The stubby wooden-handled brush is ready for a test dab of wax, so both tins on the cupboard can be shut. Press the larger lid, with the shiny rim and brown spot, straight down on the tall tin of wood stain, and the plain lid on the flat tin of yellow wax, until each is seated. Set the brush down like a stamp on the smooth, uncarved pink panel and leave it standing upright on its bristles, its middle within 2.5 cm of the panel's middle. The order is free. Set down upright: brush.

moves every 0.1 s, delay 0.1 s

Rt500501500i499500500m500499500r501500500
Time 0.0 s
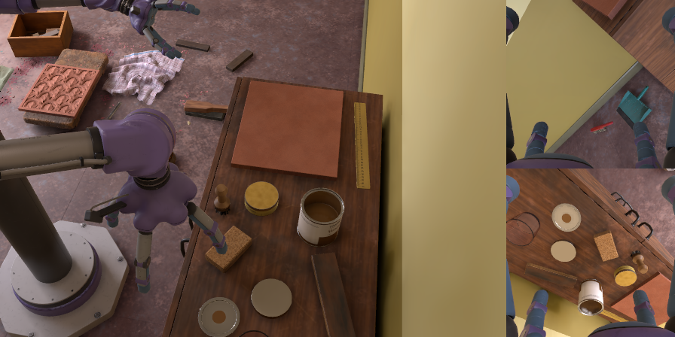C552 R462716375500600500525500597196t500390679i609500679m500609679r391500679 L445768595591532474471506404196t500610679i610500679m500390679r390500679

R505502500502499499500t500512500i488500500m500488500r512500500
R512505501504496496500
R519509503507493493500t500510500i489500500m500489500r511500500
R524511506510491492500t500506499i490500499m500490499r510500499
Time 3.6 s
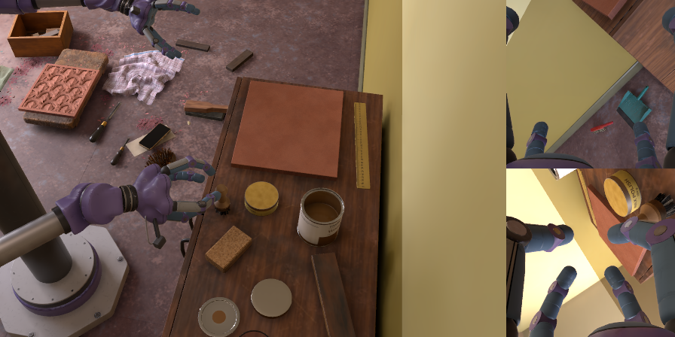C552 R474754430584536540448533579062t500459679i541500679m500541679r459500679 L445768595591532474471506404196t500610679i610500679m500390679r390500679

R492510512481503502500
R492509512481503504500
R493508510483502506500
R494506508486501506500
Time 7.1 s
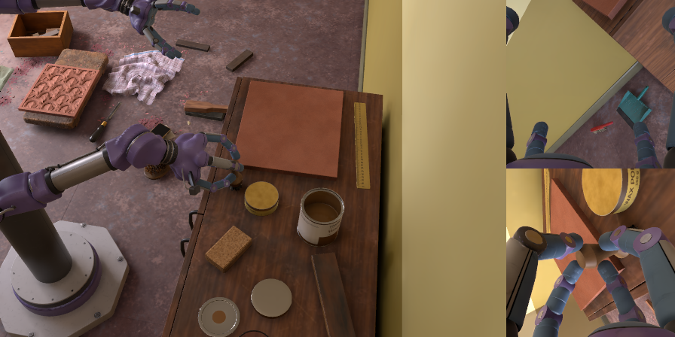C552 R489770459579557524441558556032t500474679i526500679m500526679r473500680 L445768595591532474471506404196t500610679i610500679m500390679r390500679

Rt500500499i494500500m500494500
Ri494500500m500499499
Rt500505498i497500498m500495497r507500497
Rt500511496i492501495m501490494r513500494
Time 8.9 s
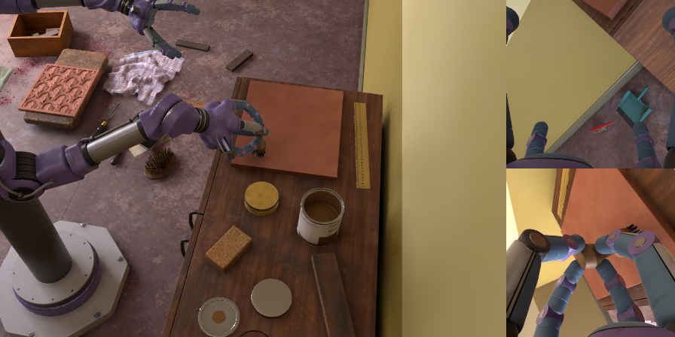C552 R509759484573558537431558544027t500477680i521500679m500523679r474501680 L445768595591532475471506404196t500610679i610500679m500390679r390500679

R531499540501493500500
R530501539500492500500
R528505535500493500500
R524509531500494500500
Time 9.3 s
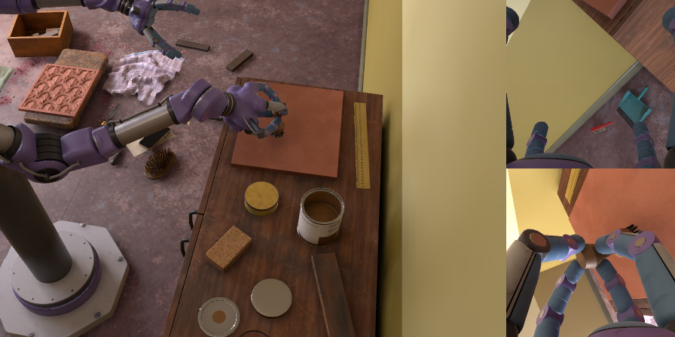C552 R520758499569558544427558537027t500477680i521500679m500523679r474501680 L445768595591532475471506404196t500610679i610500679m500390679r390500679

R518513524500495500500
R513516517
R508516509501498499500
R504513504t500512494m499484492r517496491
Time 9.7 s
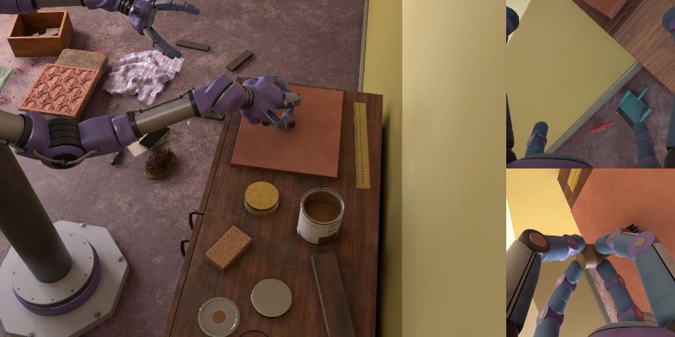C552 R528763510565558549425558532027t500477680i521500679m500523679r474501680 L445768595591532475471506404196t500610679i610500679m500390679r390500679

R502507500500500500500
hold
hold
hold
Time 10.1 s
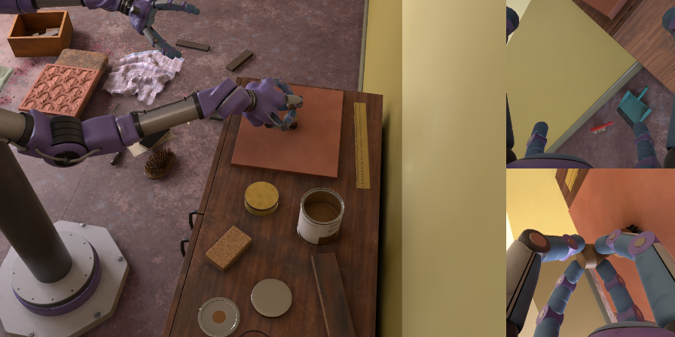C552 R530766512565557550425558532027t500477680i521500679m500523679r474501680 L445768595591532474471506404196t500610679i610500679m500390679r390500679

Rt500509496i490501495m499488494r513497494
Rt500503498i497500498m500496498r505499498
Rt500499500i501500500m500501500r499500500
Rt500497500i503500500m500503500r497500500
Rt500495500i505500500m500505500r495500500
Rt500488499i513500500m501512500r489500499
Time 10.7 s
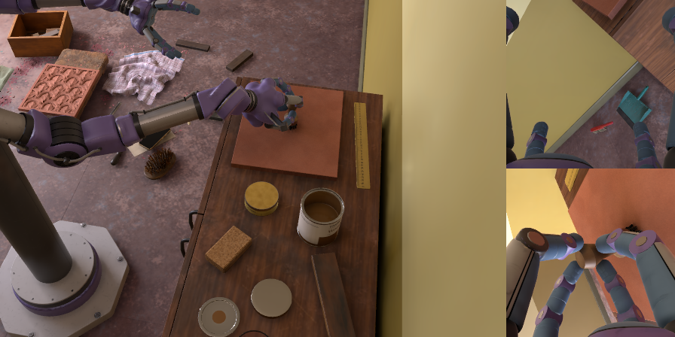C552 R529766511565557550425558532032t500474680i523500679m499525679r471501680 L445768595591532474471506404196t500610679i610500679m500390679r390500679

Rt500490499i511500500m501510500r490499499
Rt500495499m500506500r496499499
Rm500502500r501499500
R500500500
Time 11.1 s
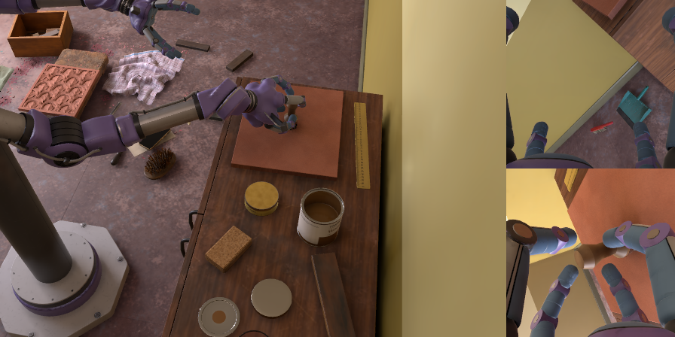C552 R530766511565558550425558532051t500464679i534500679m500535679r463500679 L445768595591532474471506404196t500610679i610500679m500390679r390500679

Rt500501500r502500500
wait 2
R493493495t500488500i512500500m500512500r488500500
R486485489t500476500i524500500m500524500r476500500
R479477483t500471500i531500500m500530500r470500500
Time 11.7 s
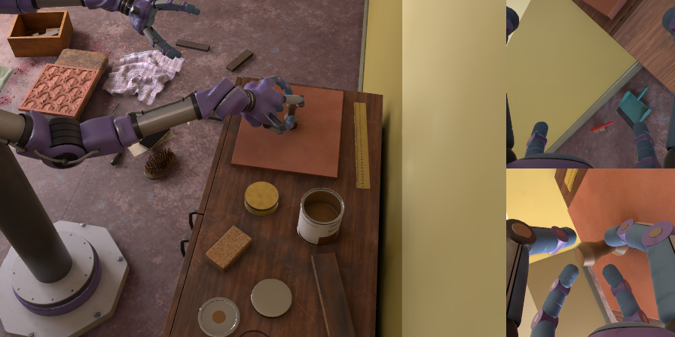C552 R528764510565558550425558532061t500459679i539500679m500540679r460500679 L445768595591532474471505404196t500610679i610500679m500390679r390500679

R476474478t500479500
R477473471498501500500
R481474464496502500500
R488480457493503501500
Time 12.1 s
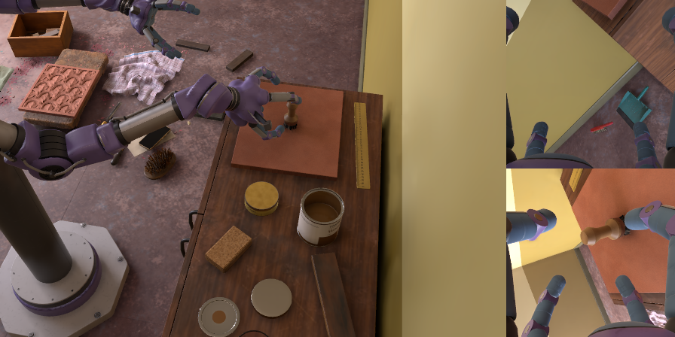C552 R518754499566558548425559532112t500434679i566500679m500566679r434500679 L445768595591532474471505404196t500610679i610500679m500390679r390500679

R494485452492503501500
R499489451491504501500
R501491450490505501500
R502492450490505500500
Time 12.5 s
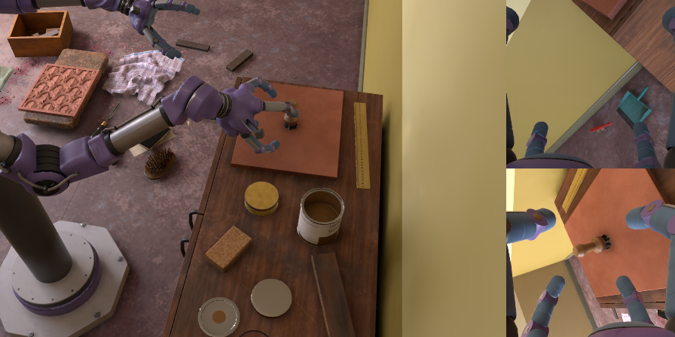C552 R516747477568564535427562528113t500434679i567500679m500566679r434500679 L445768595591532474471505404196t500610679i610500679m500390679r390500679

R503492450490505500500
R503493450490505501500
R503493450489505501500
R502492450490505500500
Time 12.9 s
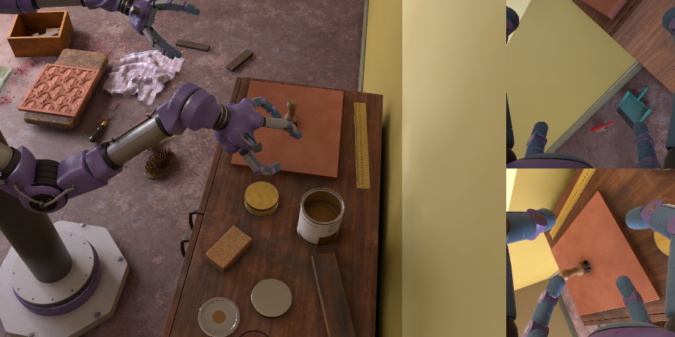C552 R517745455570569521428565524113t500434679i567500679m500566679r434500679 L445768595591532474471506404196t500610679i610500679m500390679r390500679

R502492451490505500500
R502493451490505501500
R503493451490505501500
R502493450490505500500
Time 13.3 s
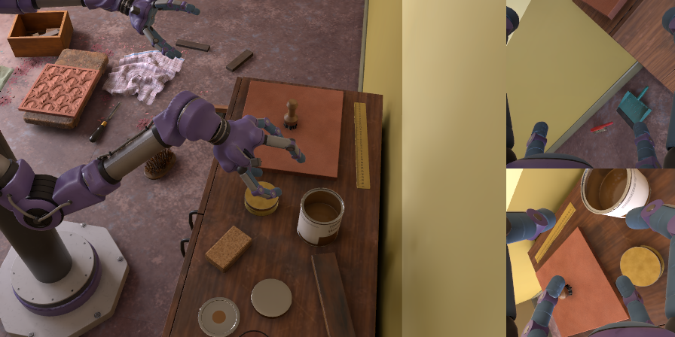C552 R517742436570571508429568520113t500434679i567500679m500566679r434500679 L445768595591532474471505404196t500610679i610500679m500390679r390500679

R502493451490505500500
R502493455491505500500
R502494461492505500500
R501496469493504500500
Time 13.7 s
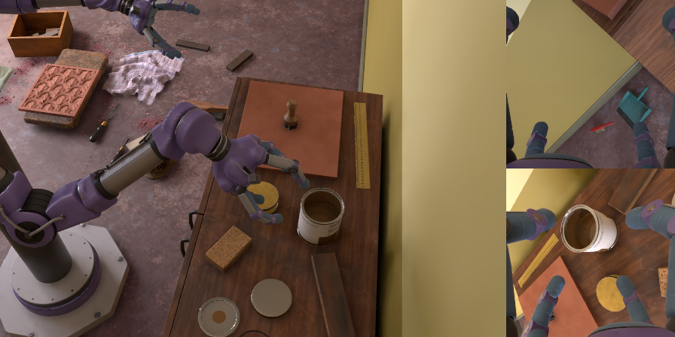C552 R518739414570571492430570515113t500434679i567500679m500566679r434500679 L445768595591532474471506404196t500610679i610500679m500390679r390500679

R501497478495502500500
R501498488497501500500
hold
hold
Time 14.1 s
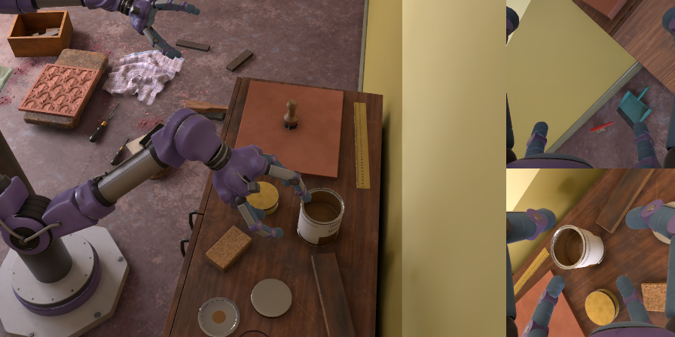C552 R518738407570571487431571513113t500434679i567500679m500566679r434500679 L445768595591532474471506404196t500610679i610500679m500390679r390500679

hold
Rt500502500m500489500r499500500
Rm500495502
Rm500495502
Rm500487497
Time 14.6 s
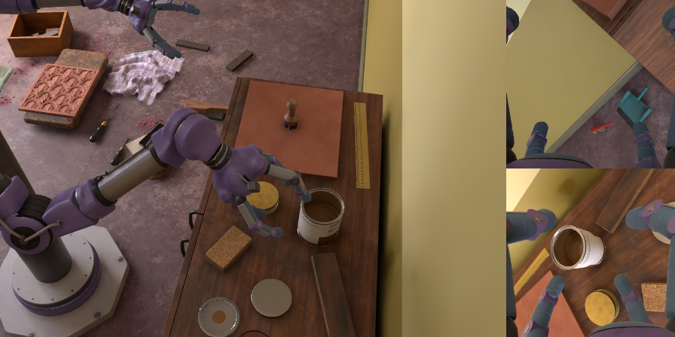C552 R518738407570571487431571513106t500435679i567500679m500560680r433500679 L445768595591532474471506404196t500610679i610500679m500390679r390500679

Rm500487498
Rm500487497
Rm500487496
Rm500487496
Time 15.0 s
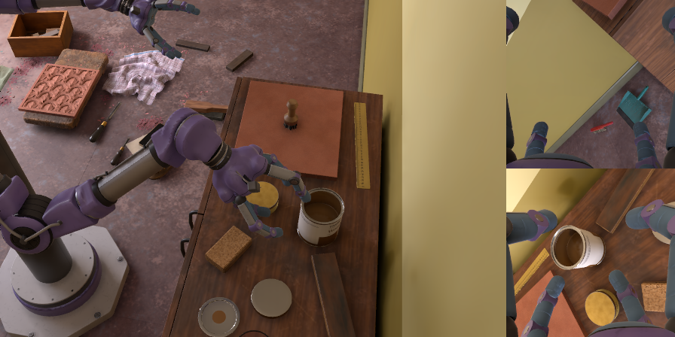C552 R518738407570571487431571513094t500435679i567500679m500549678r433500679 L445768595591532474471506404196t500610679i610500679m500390679r390500679

Rm500487496
Rm500488495
Rm500488495
Rm500488494
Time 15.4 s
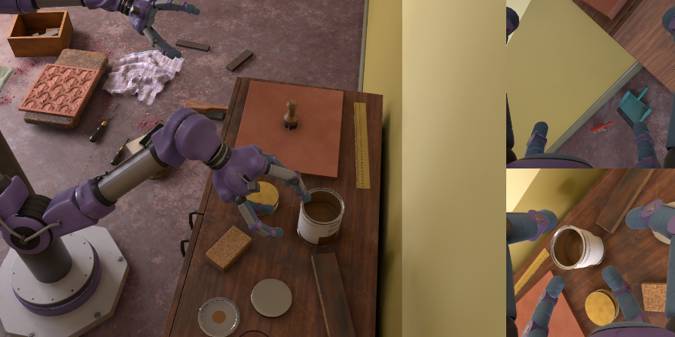C552 R518738407570571487431571513079t500435679i567500679m500534673r433500679 L445768595591532474471506404196t500610679i610500679m500390679r390500679

R499501499m500489494
R494507493500502500500m500489493
R488515486500505500500m500489493
R482523480501507500500m500490493
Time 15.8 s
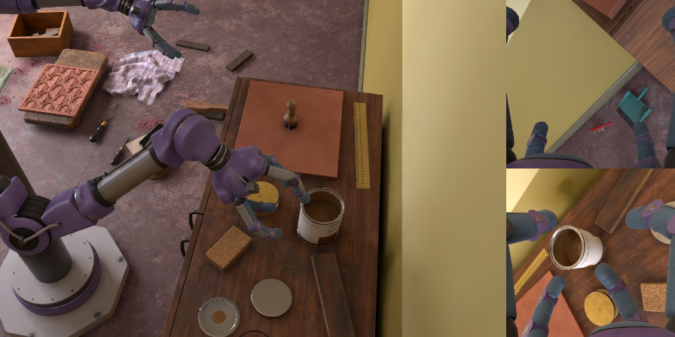C552 R517740405569571485431571514064t500435679i567500679m500519665r433500679 L445768595591532474471506404196t500610679i610500679m500390679r390500679

R478528476501509500500m500490492
R475531471500510500500m500490492
R474532470500510500500m500491492
R473534469501510500500m500491491
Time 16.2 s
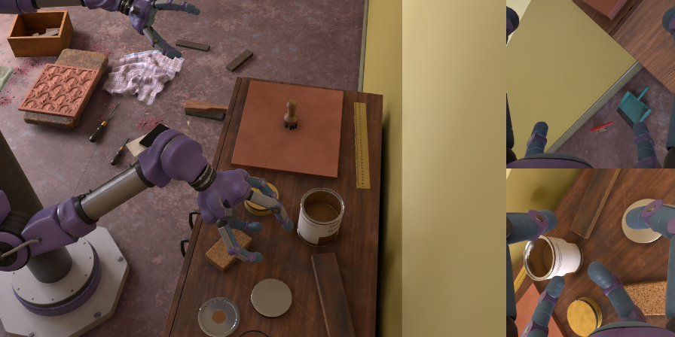C552 R509750396568570478433571523053t500435679i567500679m500508657r433500679 L445768595591532474471505404196t500610679i610500679m500390679r390500679

R473534469501511500500m500492491
R473534469501511500500m500492491
R473534470500510500500m500492491
R474534470500510500500m500493491
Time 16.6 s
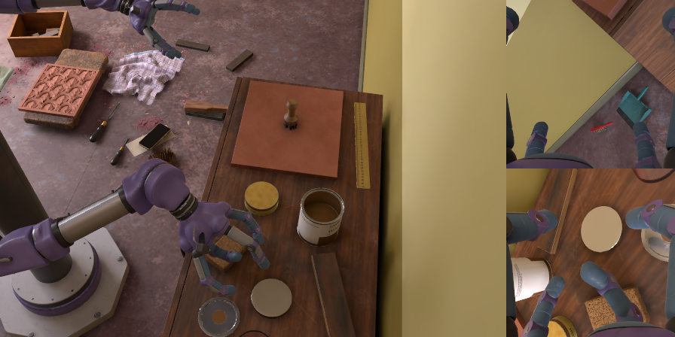C552 R497764383564571469438571534043t500435679i567500679m500498647r433500679 L445768595591532474471505404196t500610679i610500679m500390679r390500679

R476533472501510500500m500493490
R479531476501508500500m500494490
R483527481500506500500m500494490
R488522487500505500500m500494492
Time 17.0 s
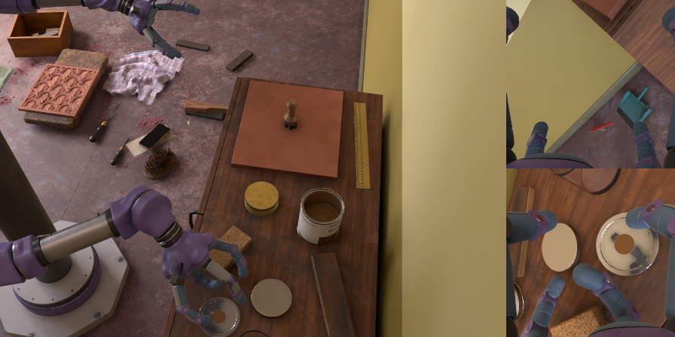C552 R486778371559570461444571543035t500435679i567500679m500490635r433500679 L445768595591532474471506404196t500610679i610500679m500390679r390500679

R493516492m500495493
R497508497m500495494
Rm500495493
Rm500495494
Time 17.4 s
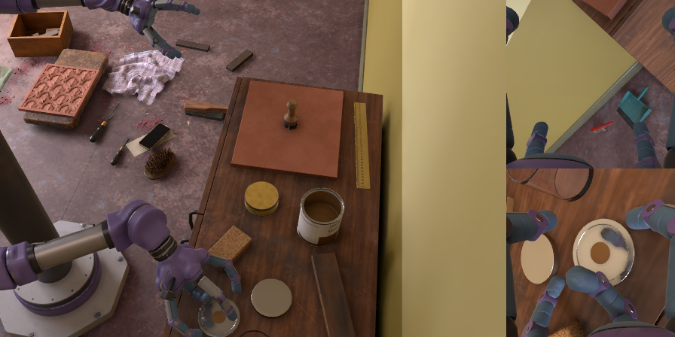C552 R483785367558570459446571545028t500435679i567500679m500483625r433500679 L445768595591532474471506404196t500610679i610500679m500390679r390500679

R500500500m500495493
Rm500495493
R501502499m500496493
R502504498m500497495
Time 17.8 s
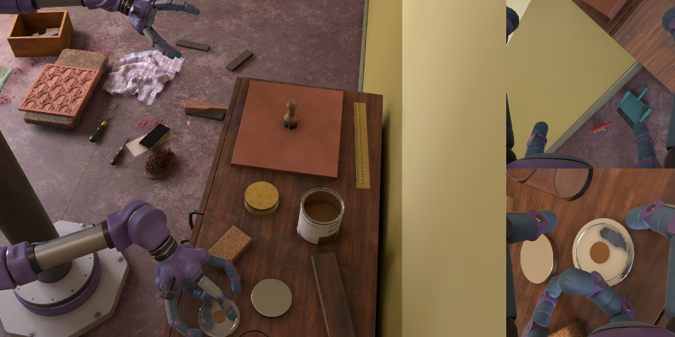C552 R483785367558570459446571545022t500435679i567500679m500477617r433500679 L445768595591532474471506404196t500610679i610500679m500390679r390500679

R501505499
R500505500
R500505500
R500506499
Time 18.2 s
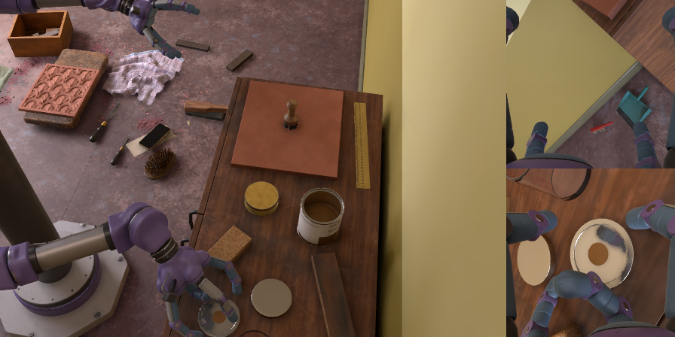C552 R483788366558571459446571545020t500435679i567500679m500475614r433500679 L445768595591532474471506404196t500610679i610500679m500390679r390500679

R500506500
R500506500
R500506500i501502501
R500500500i501504501
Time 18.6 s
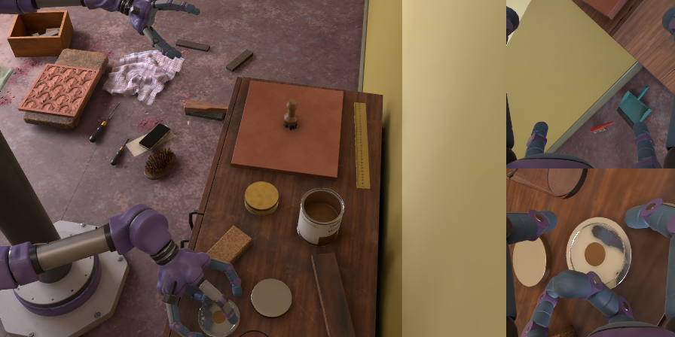C552 R483789366558570458446571545020t500436679i567497678m500475614r433500679 L445768595591532474471506404196t500610679i610500679m500390679r390500679

Ri501508502
Ri501510501
Ri501510501
Ri501509500
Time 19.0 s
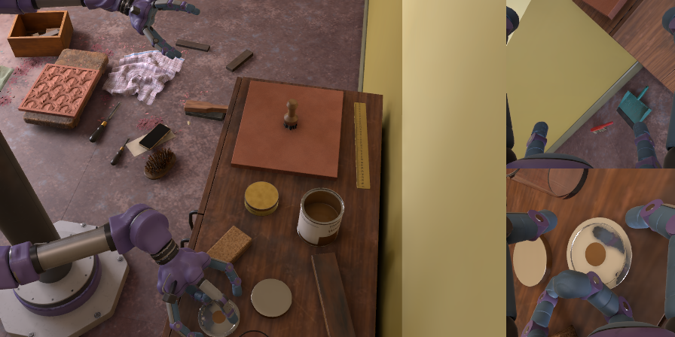C552 R483789366558570458446571545020t500436679i567499680m500475614r433500679 L445768595591532474471506404196t500610679i610500679m500390679r390500679

Ri501508499
R500502500501501500500i502508498
R499501500500501502500i503507498
R499500501499501502500i502506498
R499501501499500501500i502502499
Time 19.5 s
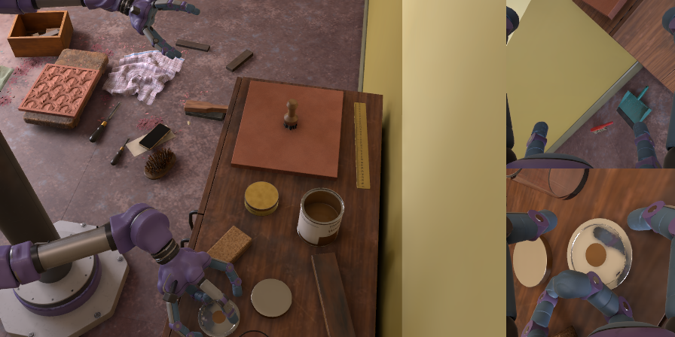C552 R483789366556571457444571544020t500436679i568504678m500475614r433500679 L445768595591532474471506404196t500610679i610500679m500390679r390500679

R500501500i500497500
Ri499492502
Ri497491502
Ri492496502r510500500
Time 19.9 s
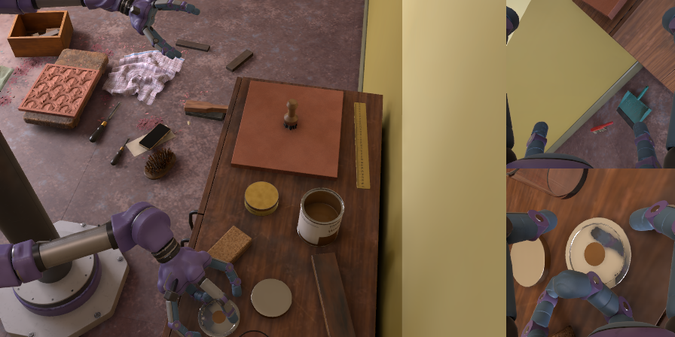C552 R483789366556571457444571543020t500436679i569502678m500475614r433500679 L445768595591532474471506404196t500610679i610500679m500390679r390500679

Ri492501501r509500501
Ri491503501r508500501
Ri491503500r508500501
Ri491501500r509500500
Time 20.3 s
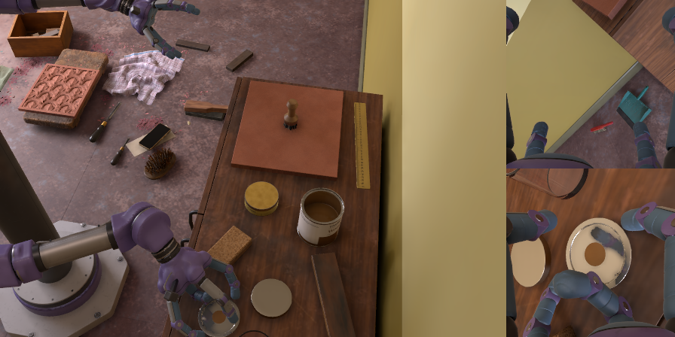C552 R483789366556571457444571544020t500436679i561499680m500475614r441500680 L445768595591532474471506404196t500610679i610500679m500390679r390500679

Ri490501500r510500500
Ri490500500r510500499
Ri490500499r509500499
Ri489500498r511501498
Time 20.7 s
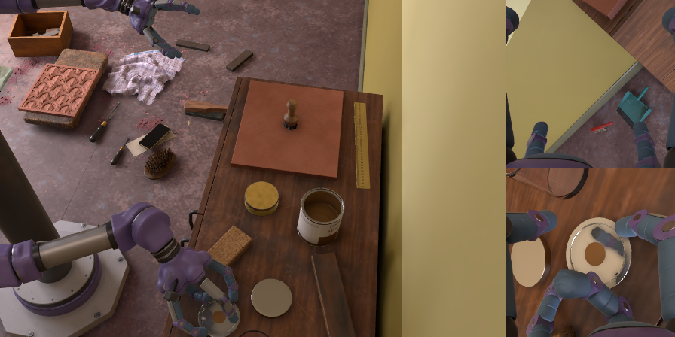C552 R483789366556571457444571544019t500436679i552500681m500475614r449500681 L445768595591532474471506404196t500610679i610500679m500390679r390500679

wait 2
R502493501
R504484503
R506474506500499500500r511500497
R507467507500498500500
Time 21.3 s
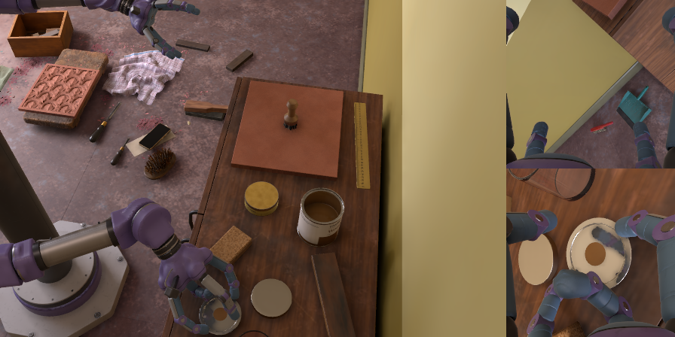C552 R484784367556571457444571543019t500436679i552500681m500475614r449500681 L445768595591532474471506404196t500610679i610500679m500390679r390500679

R509460509500498500500
R512455511500497501500
R517454516500496501500
R521457520500496500500
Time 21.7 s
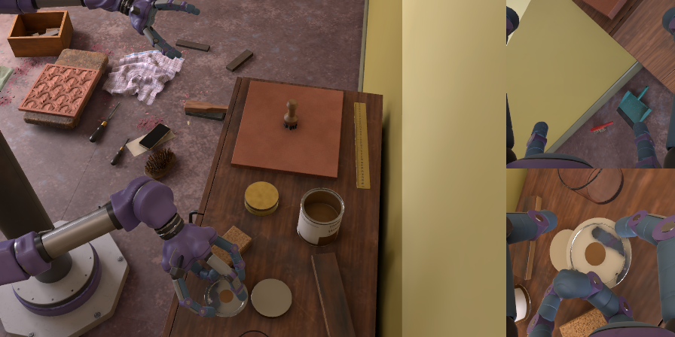C552 R489767372558571459442571541019t500436679i552500681m500475614r449500681 L445768595591532474471506404196t500610679i610500679m500390679r390500679

R526464526500495500500
R531471530500493500500
R535481534500492500500
R537488536500492500500
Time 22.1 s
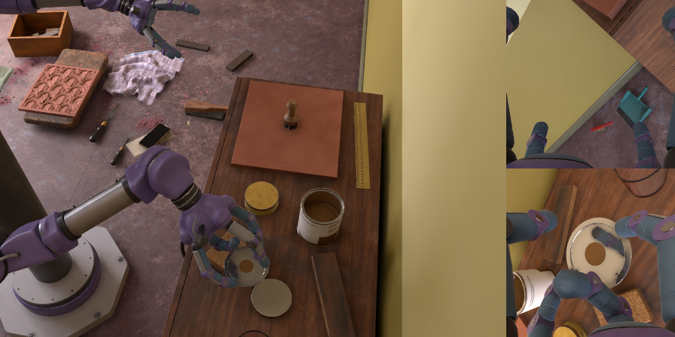C552 R500753383561571465438570536019t500436679i552500681m500475614r449500681 L445768595591532475471506404196t500610679i610500679m500390679r390500679

R538494537500491499500
R538498537499491499500
R538501536499492499500
R538501537500492499500
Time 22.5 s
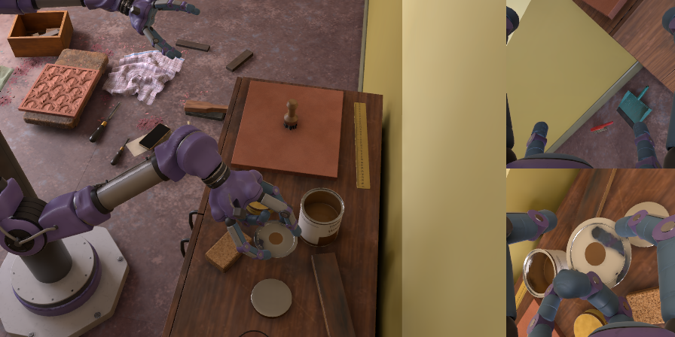C552 R517750399564571472434570528019t500436679i552500681m500475614r449500681 L445768595591532475471506404196t500610679i610500679m500390679r390500679

R538502537500491499500
R537503536500491499500
R535505534500492499500
R532506531500493499500
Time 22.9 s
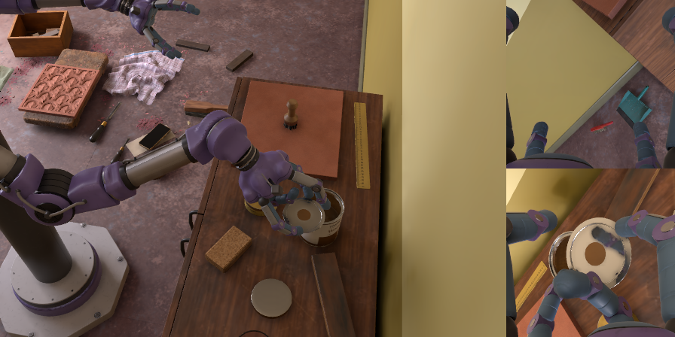C552 R533751415567571481431570519019t500436679i552500681m500475614r449500681 L445768595591532475471506404196t500610679i610500679m500390679r390500679

R527509525500494499500
R521511519501495499500
R512513511501497499500
R506512505500498499500
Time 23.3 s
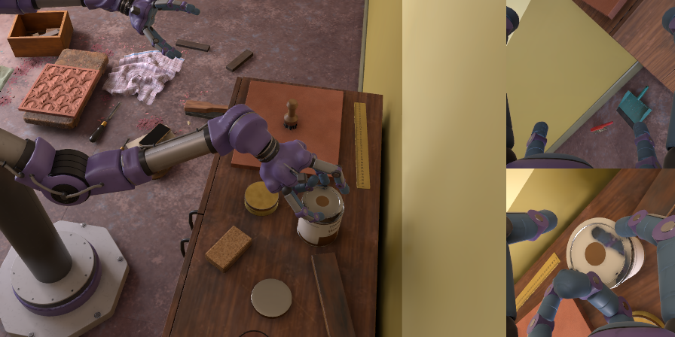C552 R544754425569571487430570514019t500436679i552500681m500475614r449500681 L445768595591532475471506404196t500610679i610500679m500390679r390500679

R502508502
hold
hold
hold
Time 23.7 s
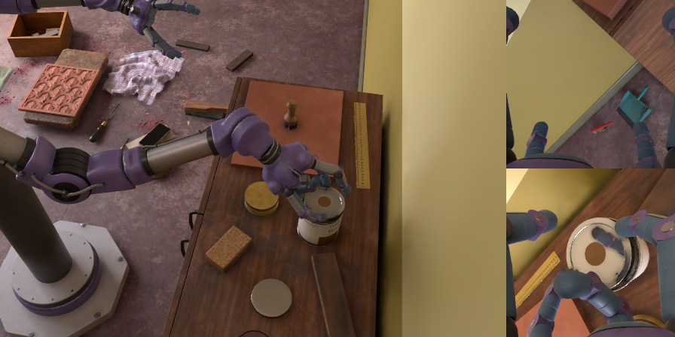C552 R545757426569571487430571513019t500436679i552500681m500475614r449500681 L445768595591532474471506404196t500610679i610500679m500390679r390500679

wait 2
R499502500
R499503500
R499504500
R500504500
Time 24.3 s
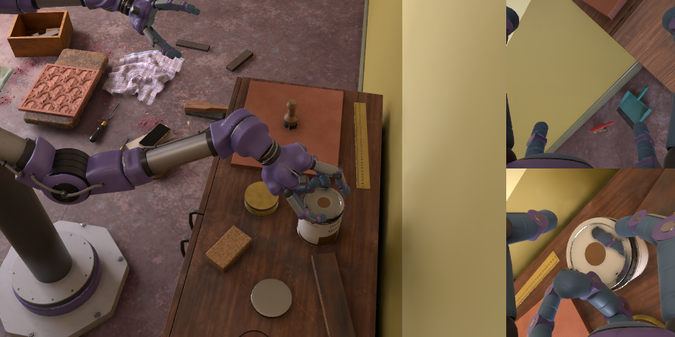C552 R545757426569571487430571513019t500436679i552500681m500475614r449500681 L445768595591532474471506404196t500610679i610500679m500390679r390500679

R500505500
R500505500
R499505500
R498506500
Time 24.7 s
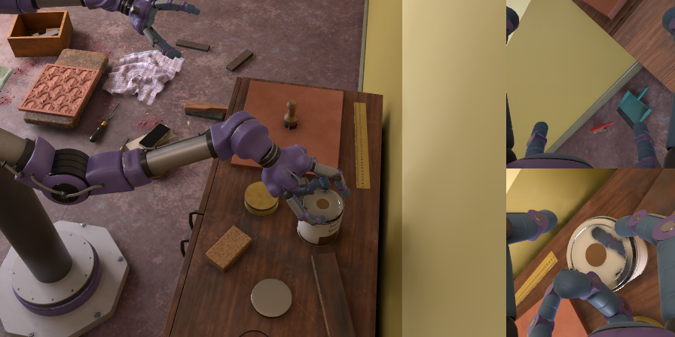C552 R545759426570571487430571513019t500436679i552500681m500475614r450500681 L445768595591532474471506404196t500610679i610500679m500390679r390500679

R498509500
R498511500
R498514500
R497517500
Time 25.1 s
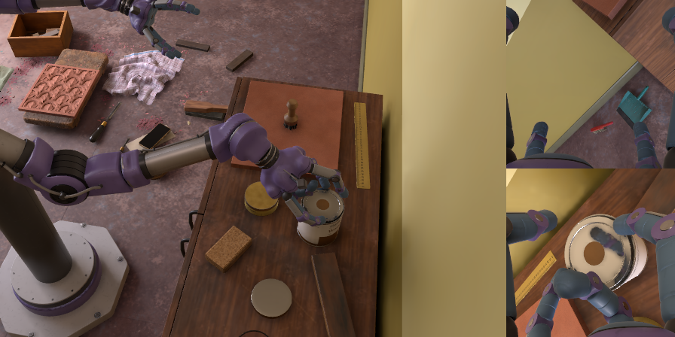C552 R544760426570570487431571513019t500436679i552496681m500475614r450496680 L445768595591532474471506404196t500610679i610500679m500390679r390500679

R497520500i489505498r509506498
R497522500r510507498
R498524499
R498526499
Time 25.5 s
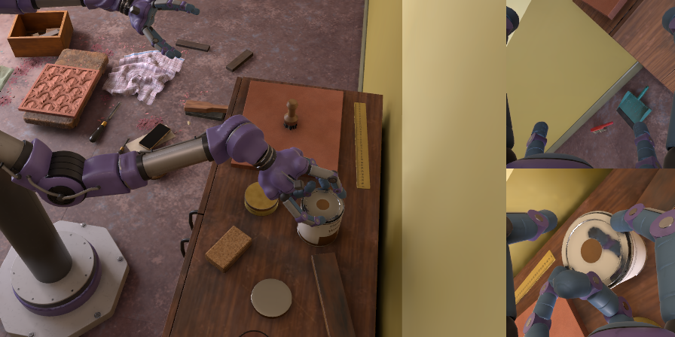C552 R543762426571569487432572513019t500436679i553491680m500475614r450491680 L445768595591532474471506404196t500610679i610500679m500390679r390500679

R498528499
R498529499
hold
R500525498
